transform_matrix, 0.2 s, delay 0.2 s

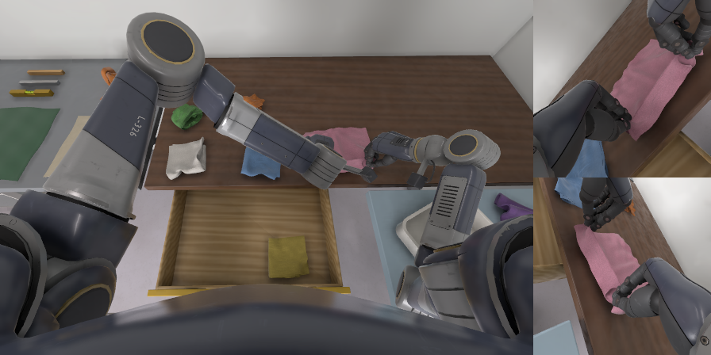R 426 -310 857, 10 0 -100, 73 68 7, 0, tips 17 42 125, 22 49 125, 8 52 127, -13 47 121, -28 49 109. L 426 -151 858, 10 1 -99, -95 28 -10, 0, tips 14 -41 124, 22 -51 126, 4 -46 125, -12 -47 122, -27 -49 109. Base. Head 0 63. Camera 96 -2 1411, 45 0 -89, 0 -100 0
right matrix: -0.680 0.727 0.097 0.426 0.731 0.683 -0.001 -0.310 -0.067 0.071 -0.995 0.857; gripper: 0.000; thumb: 0.017 0.042 0.125; index: 0.022 0.049 0.125; middle: 0.008 0.052 0.127; ring: -0.013 0.047 0.121; little: -0.028 0.049 0.109
left matrix: -0.279 -0.955 0.104 0.426 -0.960 0.281 0.008 -0.151 -0.037 -0.097 -0.995 0.858; gripper: 0.000; thumb: 0.014 -0.041 0.124; index: 0.022 -0.051 0.126; middle: 0.004 -0.046 0.125; ring: -0.012 -0.047 0.122; little: -0.027 -0.049 0.109
base: 0.000 0.000 0.000
head: 0.001 1.101

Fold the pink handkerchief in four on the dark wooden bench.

right matrix: -0.679 0.727 0.098 0.423 0.731 0.683 -0.001 -0.310 -0.067 0.071 -0.995 0.857; thumb: 0.021 0.082 0.101; index: 0.018 0.027 0.114; middle: 0.005 0.038 0.119; ring: -0.012 0.047 0.122; little: -0.028 0.050 0.109
left matrix: -0.279 -0.956 0.094 0.423 -0.960 0.280 0.001 -0.151 -0.027 -0.090 -0.996 0.857; thumb: 0.020 -0.081 0.101; index: 0.018 -0.027 0.114; middle: 0.005 -0.036 0.119; ring: -0.012 -0.048 0.122; little: -0.027 -0.050 0.109
head: 0.000 1.101
